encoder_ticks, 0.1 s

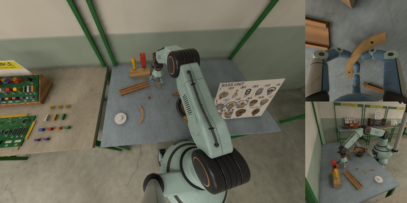R joints -9 64 61 -1 51 99, 638 100 30, 0 0 -100, 0 -100 0, 26, tips 0 -22 132, 17 11 130, -17 11 131. Torso joints 317. Base. Camera 34 204 751, 48 -5 -87, -10 -99 0
1949,2772,2743,2039,2626,3177,26,0,-22,132,17,11,130,-17,11,131,317,0,0,2048

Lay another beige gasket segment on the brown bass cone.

1957,2673,2891,2039,2579,3171,10,0,-19,131,16,9,130,-16,9,130,317,0,0,2048
